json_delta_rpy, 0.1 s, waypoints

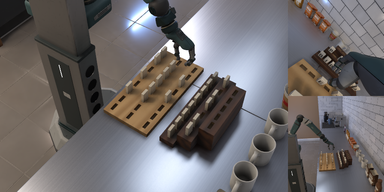R 17 -547 1009, -6 -1 -100, -2 -100 1, 26, tips 15 26 125, 23 67 126, 6 67 126. Base. Camera -960 -1090 2099, 52 39 -76, 58 -81 -2

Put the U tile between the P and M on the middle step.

{"arm": {"position": {"x": 16.7, "y": 68.3, "z": -24.8}, "rotation": {"roll": 0.1, "pitch": 0.5, "yaw": -1.1}, "grip": 0.29, "thumb": {"thumb_x": -0.7, "thumb_y": -1.2, "thumb_z": 0.0}, "index": {"index_x": 0.0, "index_y": -0.1, "index_z": 0.0}, "middle": {"middle_x": 0.5, "middle_y": 0.1, "middle_z": -0.1}}, "base": {"forward": -0.3, "left": 0.0, "turn_left": 0.0}}
